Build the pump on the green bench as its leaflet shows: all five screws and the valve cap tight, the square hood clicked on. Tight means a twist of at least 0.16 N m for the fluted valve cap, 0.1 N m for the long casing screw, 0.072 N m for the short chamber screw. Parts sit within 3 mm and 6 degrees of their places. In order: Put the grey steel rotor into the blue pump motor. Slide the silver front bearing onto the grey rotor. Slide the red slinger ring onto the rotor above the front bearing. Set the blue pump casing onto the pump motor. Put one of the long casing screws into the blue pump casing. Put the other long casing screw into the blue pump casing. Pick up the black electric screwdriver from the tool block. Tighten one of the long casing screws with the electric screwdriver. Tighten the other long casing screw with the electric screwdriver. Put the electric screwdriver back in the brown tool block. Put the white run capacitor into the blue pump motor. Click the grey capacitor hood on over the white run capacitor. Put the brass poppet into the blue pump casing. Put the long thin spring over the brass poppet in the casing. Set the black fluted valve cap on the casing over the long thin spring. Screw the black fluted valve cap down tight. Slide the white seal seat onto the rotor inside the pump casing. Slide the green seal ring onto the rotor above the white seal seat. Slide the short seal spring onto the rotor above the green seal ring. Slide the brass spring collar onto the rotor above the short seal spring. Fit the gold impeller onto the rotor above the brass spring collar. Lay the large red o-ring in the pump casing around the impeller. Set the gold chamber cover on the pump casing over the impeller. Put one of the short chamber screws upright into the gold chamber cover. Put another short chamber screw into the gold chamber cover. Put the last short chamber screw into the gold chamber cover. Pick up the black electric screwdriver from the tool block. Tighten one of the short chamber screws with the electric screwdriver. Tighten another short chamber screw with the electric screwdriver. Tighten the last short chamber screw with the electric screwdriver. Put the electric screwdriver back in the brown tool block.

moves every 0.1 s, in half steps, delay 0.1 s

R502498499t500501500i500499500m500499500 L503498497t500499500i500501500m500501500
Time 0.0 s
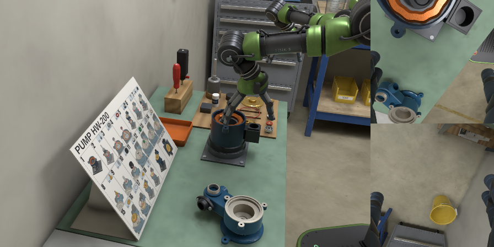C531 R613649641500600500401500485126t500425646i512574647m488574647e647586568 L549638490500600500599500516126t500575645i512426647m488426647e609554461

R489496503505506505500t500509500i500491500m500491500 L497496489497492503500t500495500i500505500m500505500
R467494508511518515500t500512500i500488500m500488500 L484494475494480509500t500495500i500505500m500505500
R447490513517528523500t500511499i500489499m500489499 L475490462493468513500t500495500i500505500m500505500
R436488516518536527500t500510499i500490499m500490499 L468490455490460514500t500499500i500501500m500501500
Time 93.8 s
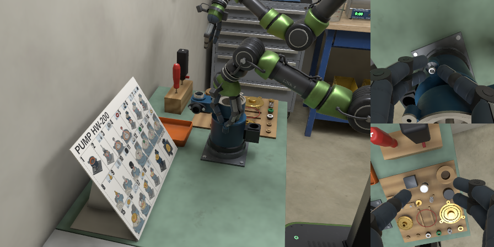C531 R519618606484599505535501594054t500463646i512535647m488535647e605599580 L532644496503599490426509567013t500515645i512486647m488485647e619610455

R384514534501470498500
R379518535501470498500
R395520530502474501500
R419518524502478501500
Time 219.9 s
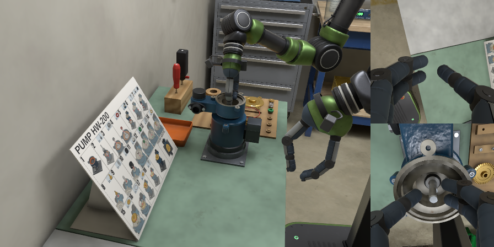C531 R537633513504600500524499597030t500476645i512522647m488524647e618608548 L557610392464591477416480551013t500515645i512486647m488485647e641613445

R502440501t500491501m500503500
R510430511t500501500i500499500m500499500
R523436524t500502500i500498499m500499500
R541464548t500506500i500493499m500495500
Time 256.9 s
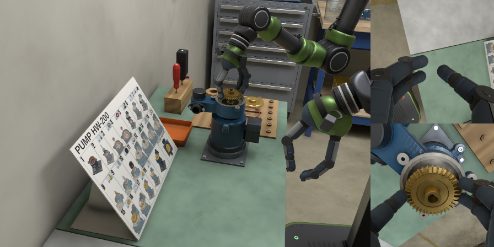C531 R537627513500600500579500561064t500459645i512541646m488541647e625610548 L557610392464591477416480551013t500515645i512486647m488485647e641613445

R501502502501498498500
R503506503
R501508502
R502512501
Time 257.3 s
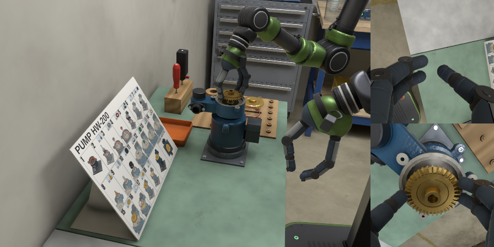C531 R537629513501600500579499562064t500459645i512541646m488541647e625610548 L557610392464591477416480551013t500515645i512486647m488485647e641613445

hold
R504504501
hold
hold
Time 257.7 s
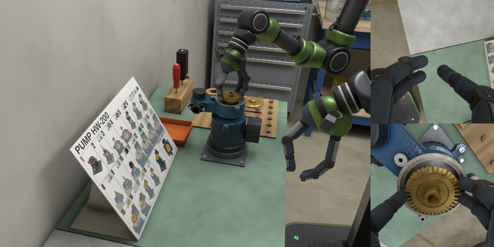C531 R537630513501600500578499562064t500460645i512541646m488541647e625610548 L557610392464591477416480551013t500515645i512486647m488485647e641613445

hold
R502498501500504500500
R502498501500508500500
R502498501500512500500
R502496501500516500500
R501496502500514500500
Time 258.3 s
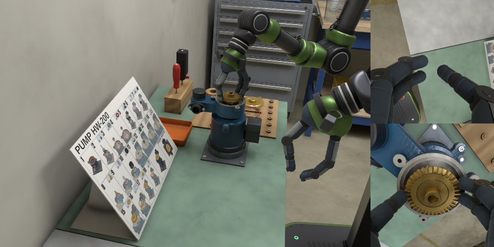C531 R537630513501600501582499557064t500459645i512541646m488541647e626610548 L557610392464591477416480551013t500515645i512486647m488485647e641613445

R502498501500512500500t500508499i500492499m500493499
Rt500503500i500497500m500497500
Rt500499500i500501500m500501500
Rt500498500i500502500m500502500
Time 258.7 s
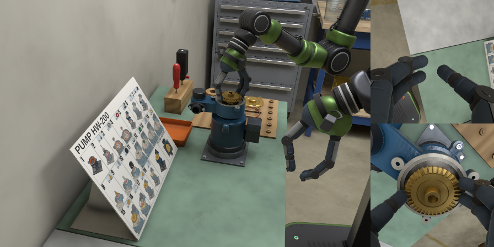C531 R537630513501600501585499553066t500459645i512541646m488541647e626610547 L557610392464591477416480551013t500515645i512486647m488485647e641613445

Rt500497500i500503500m500503500
Rt500495500i500503500m500503500
Ri500503500
hold
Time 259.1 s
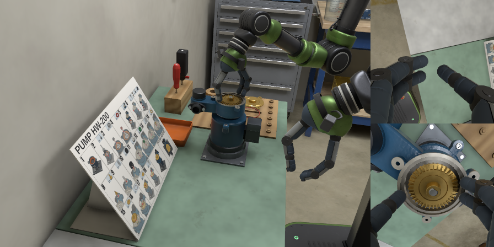C531 R537630513501600501585499553074t500454645i512545646m488545647e626610547 L557610392464591477416480551013t500515645i512486647m488485647e641613445

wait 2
R503492503t500496500i500504500m500504500
R503482503
R501460502
R503442505
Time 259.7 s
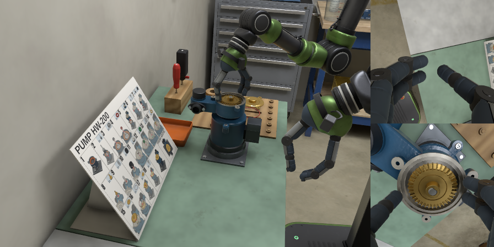C531 R537628513501600501585499553081t500450645i512548646m488548647e625610547 L557610392464591477416480551013t500515645i512486647m488485647e641613445

R509438515
R517446531500496500500t500497500i500503500m500504500
R532474560500492500500t500495500i500505500m500506500
R544500586500488500500m500505500
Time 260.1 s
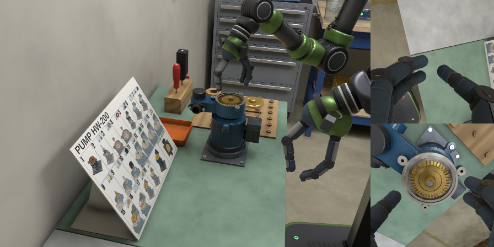C531 R538619516501600501584499554085t500448645i512550646m488550647e623609548 L557610392464591477416480551013t500515645i512486647m488485647e641613445

R553524605500484500500
R558536612500484500500
R558548612500484500500
R555558607500484500500
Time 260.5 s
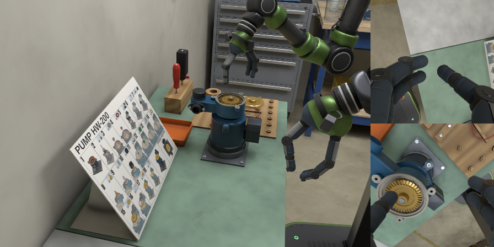C531 R548624536500600500579500562091t500445645i512553646m488554647e636612554 L557610392464591477416480551013t500515645i512486647m488485647e641613445

R549572598500486500500
R545586588500486500500
R542596583500488500500
R541602579500488500500
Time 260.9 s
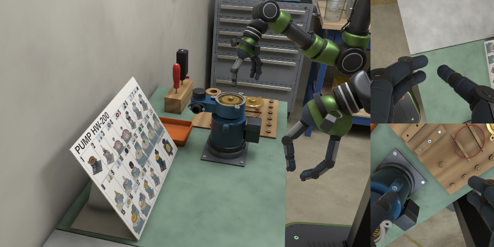C531 R556638551500600500573500568091t500445645i512554646m488554647e648613555 L557610392464591477416480551013t500515645i512486647m488485647e641613445

R541604579502488501500
R540604577502490501500
R539600574502490501500
R536592569500490500500
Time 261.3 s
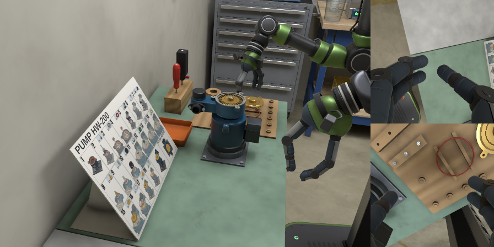C531 R562655565500600500569500573091t500445645i512554646m488554647e656613553 L557610392464591477416480551013t500515645i512486647m488485647e641613445

R529574557500492500500
R523552539500494500500
R515528522
hold
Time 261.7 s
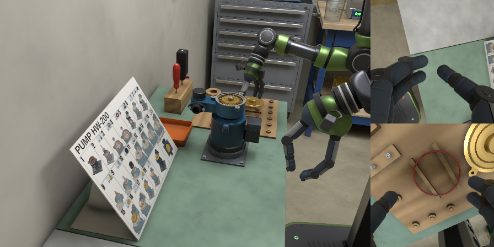C531 R566666572500600499566500575091t500445645i512554646m488554647e656613552 L557610392464591477416480551013t500515645i512486647m488485647e641613445

hold
hold
hold
hold
R500514500
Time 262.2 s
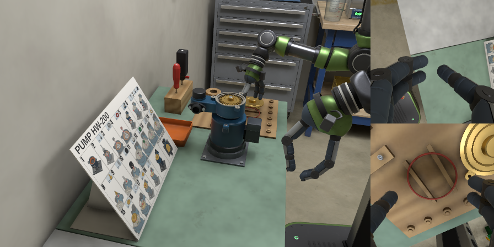C531 R566666573501600500566500576091t500445645i512554646m488554647e657613552 L557610392464591477416480551013t500515645i512486647m488485647e641613445

R500532500
R500554500
R500564500
R502554501
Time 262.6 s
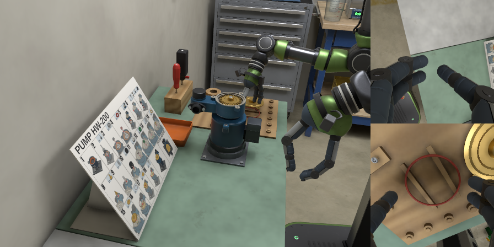C531 R566674573501600500566500576091t500445645i512554646m488554647e656613552 L557610392464591477416480551013t500515645i512486647m488485647e641613445

R502538501
hold
hold
hold
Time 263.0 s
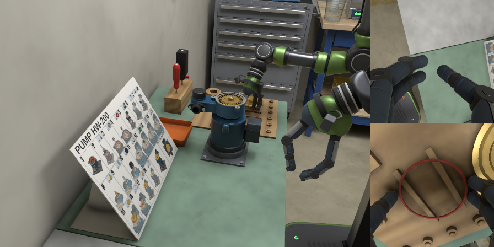C531 R566679573501600500566500575091t500445645i512554646m488554647e656613552 L557610392464591477416480551013t500515645i512486647m488485647e641613445

R502500499t500506500i500495500m500496500
Rm500495500
Rt500506500i500495500m500495500
Rt500501500i500499500m500499500
Rt500505500i500497500m500498500
hold
Ri500496500m500497500
hold
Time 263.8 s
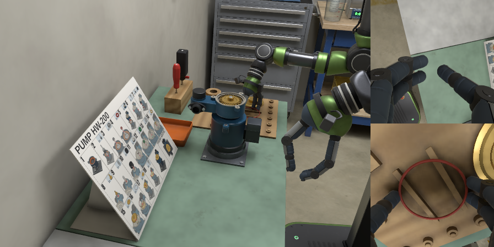C531 R566679573501600500566500576084t500450645i512550646m488551646e656613552 L557610392464591477416480551013t500515645i512486647m488485647e641613445

Rt500504501
hold
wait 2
R502496501
R502490501
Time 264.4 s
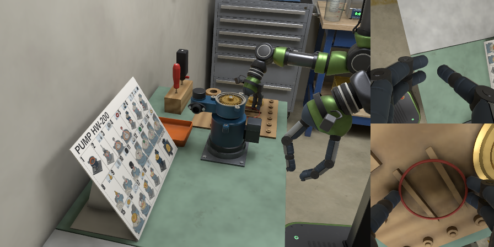C531 R566679573501600500566500576084t500450645i512550646m488551646e656613552 L557610392464591477416480551013t500515645i512486647m488485647e641613445

R502478501
R501464498
R495442486499498502500
R489422472499496502500
